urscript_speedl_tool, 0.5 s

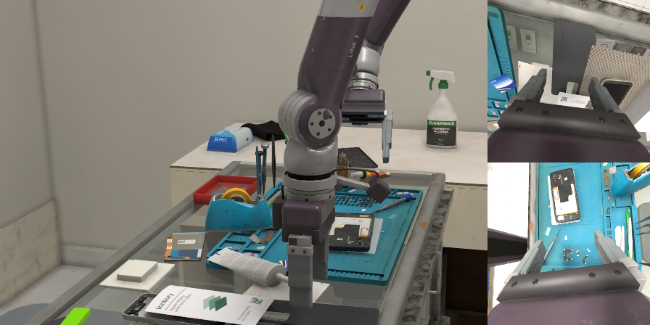R 195 385 1445, -12 80 -59, -98 0 20, 94. L 72 439 993, -1 100 0, -31 0 -95, 81. Base. Camera 486, -1 26 96, 100 3 0

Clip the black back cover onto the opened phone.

speedl(in_tool([0.000, 0.000, 0.000, 0.00, 0.00, 0.00]), a=5) # right
rq_move(0) # right
speedl(in_tool([0.017, -0.003, 0.060, -0.03, 0.01, -0.09]), a=5) # left
rq_move(35) # left
set_base([0.000, 0.000, 0.000])
